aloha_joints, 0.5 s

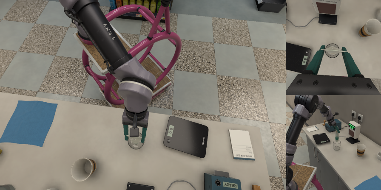R joints -69 36 20 90 147 -48 81, 389 602 224, 33 34 -88, 71 -70 0, 51. Camera 395 655 762, -24 -30 -92, -80 60 1
[-1.196, 0.627, 0.342, 1.570, 2.570, -0.830, 1.408, 0.64]

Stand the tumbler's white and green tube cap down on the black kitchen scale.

[-1.183, 0.612, 0.359, 1.554, 2.602, -0.864, 1.388, 0.60]
